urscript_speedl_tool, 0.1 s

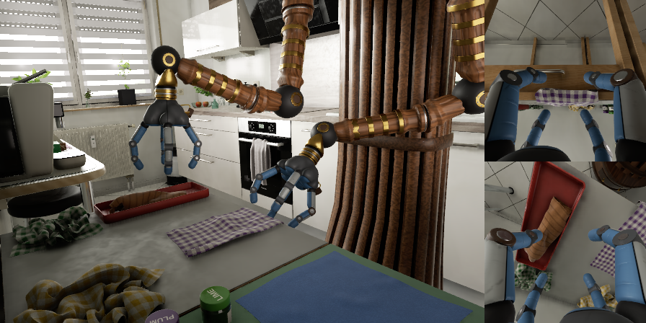R -229 199 921, -9 99 -6, 29 -3 -96, 124, tips 0 -71 179, 72 0 179, 0 72 179, -71 0 179. L 70 338 870, -61 66 -45, 79 53 -29, 104, tips 0 62 179, 62 0 179, 0 -62 179, -62 0 179. Base. Camera 1100, -1 22 98, 100 5 0

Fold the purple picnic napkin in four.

speedl(in_tool([0.000, 0.000, 0.000, 0.00, 0.00, 0.00]), a=5) # right
rq_move(93) # right
set_thumb([0.000, 0.000, 0.000]) # right
set_index([0.000, 0.000, 0.000]) # right
set_middle([0.000, 0.000, 0.000]) # right
set_ring([0.000, 0.000, 0.000]) # right
speedl(in_tool([-0.015, -0.016, 0.046, 0.04, -0.04, 0.00]), a=5) # left
rq_move(119) # left
set_thumb([0.000, 0.000, 0.000]) # left
set_index([0.000, 0.000, 0.000]) # left
set_middle([0.000, 0.000, 0.000]) # left
set_ring([0.000, 0.000, 0.000]) # left
set_base([0.000, 0.000, 0.00])
